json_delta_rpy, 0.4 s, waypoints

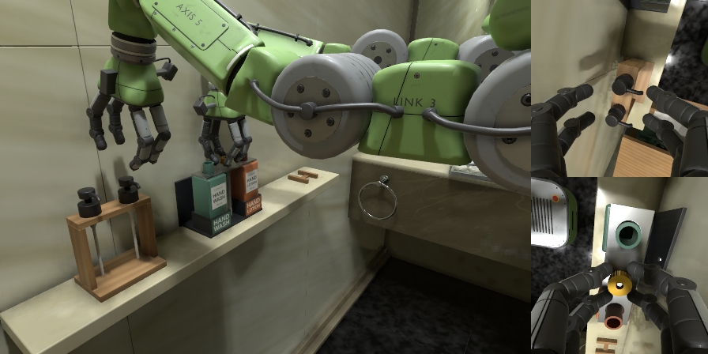R 600 -7 155, 0 0 -100, 98 18 0, 15, tips 18 -15 147, 18 16 147, -18 16 147, -18 -16 147. L 587 234 232, 31 2 -95, -94 -15 -31, 59, tips 18 37 146, 18 -38 147, -18 -37 147, -18 37 146. Base. Camera 67 532 386, 58 -74 -35, -79 -61 -1

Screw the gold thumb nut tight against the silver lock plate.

{"right": {"position": {"x": -0.1, "y": -0.4, "z": 0.3}, "rotation": {"roll": 0.0, "pitch": 0.1, "yaw": 52.0}, "grip": 0.11, "thumb": {"thumb_x": -0.2, "thumb_y": 0.4, "thumb_z": -0.1}, "index": {"index_x": 0.0, "index_y": -2.0, "index_z": 0.0}, "middle": {"middle_x": 0.0, "middle_y": -2.0, "middle_z": 0.0}, "ring": {"ring_x": 0.0, "ring_y": 2.2, "ring_z": 0.3}}, "left": {"position": {"x": 0.3, "y": -0.8, "z": 0.0}, "rotation": {"roll": 0.0, "pitch": 0.2, "yaw": 0.1}, "grip": 0.46, "thumb": {"thumb_x": 0.0, "thumb_y": -0.3, "thumb_z": 0.0}, "index": {"index_x": 0.0, "index_y": -0.4, "index_z": 0.0}, "middle": {"middle_x": 0.0, "middle_y": -0.6, "middle_z": 0.0}, "ring": {"ring_x": 0.0, "ring_y": 0.0, "ring_z": 0.1}}, "base": {"forward": -0.2, "left": -0.1, "turn_left": 0.0}}
